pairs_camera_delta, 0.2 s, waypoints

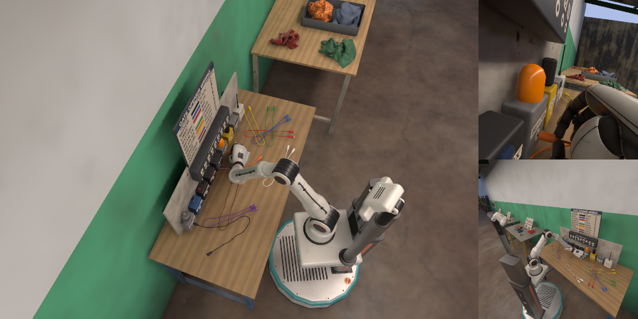R -47 -44 2087, -27 -1 96, 35 -93 8, 0, tips 23 55 154, 28 77 156, 9 62 96, -14 57 86, -30 57 78. Base. Camera 1819, -5 -50 -87

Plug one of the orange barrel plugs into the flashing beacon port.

position x=-10 y=-2 z=+0 rotation rx=+0.1 ry=-0.2 rz=-0.4 thumb thumb_x=+3 thumb_y=+15 thumb_z=-8 index index_x=+1 index_y=-16 index_z=-9 middle middle_x=+0 middle_y=+0 middle_z=-3 ring ring_x=+0 ring_y=+1 ring_z=-3 little little_x=+0 little_y=+1 little_z=-2
